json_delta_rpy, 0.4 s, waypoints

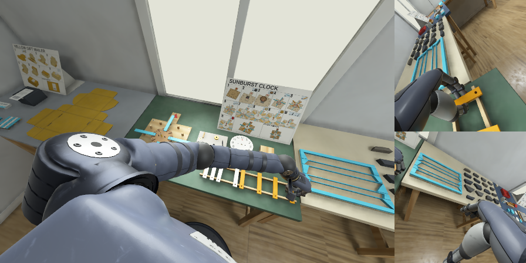R 351 -481 242, 0 0 -100, 100 0 0, 96, tips 15 -12 123, 21 106 124, 4 106 125, -13 107 122, -28 104 102. L 527 -157 23, 2 -5 -100, -44 90 -5, 14, tips 15 -31 124, 24 -60 126, 6 -61 125, -9 -40 61, -21 -40 55. Base. Head 39 52. Camera 109 47 704, 48 39 -78, 63 -78 0

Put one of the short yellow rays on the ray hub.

{"right": {"position": {"x": 0.0, "y": -0.1, "z": -0.1}, "thumb": {"thumb_x": -0.1, "thumb_y": 0.1, "thumb_z": 0.0}, "index": {"index_x": 0.0, "index_y": -0.1, "index_z": 0.0}, "middle": {"middle_x": 0.0, "middle_y": -0.1, "middle_z": 0.0}, "ring": {"ring_x": 0.0, "ring_y": -0.1, "ring_z": 0.0}, "little": {"little_x": 0.0, "little_y": -0.1, "little_z": 0.0}}, "left": {"position": {"x": -6.4, "y": 19.0, "z": 24.7}, "rotation": {"roll": 0.0, "pitch": 0.0, "yaw": 4.3}, "grip": 0.00, "thumb": {"thumb_x": 1.2, "thumb_y": -10.0, "thumb_z": -2.4}, "index": {"index_x": -1.2, "index_y": 6.2, "index_z": -1.9}, "middle": {"middle_x": -0.3, "middle_y": 4.6, "middle_z": -1.9}, "ring": {"ring_x": 0.0, "ring_y": -0.5, "ring_z": -3.2}, "little": {"little_x": -0.1, "little_y": -1.2, "little_z": -3.0}}}
